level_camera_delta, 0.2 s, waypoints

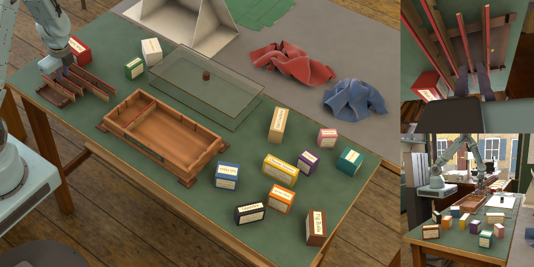R -408 1154 1222, 0 100 0, -61 0 -79, 16. Base. Camera 1219, 2 76 64, 100 -3 0

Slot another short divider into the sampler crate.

R499515499499500501500
